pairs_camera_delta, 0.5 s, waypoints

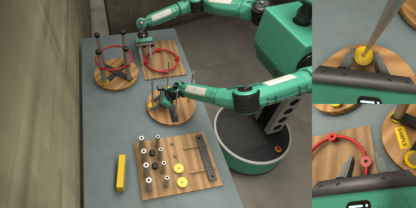R -64 -300 1654, 13 98 13, -98 15 -11, 49. L -17 3 1447, -70 38 61, 10 -78 61, 47. Base. Camera 1172, 0 -62 -79

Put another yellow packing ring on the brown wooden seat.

R: position x=+0 y=+0 z=+0 | L: position x=+0 y=+2 z=+4 grip=+11 | base forward=+0 left=+0 turn_left=+0.0
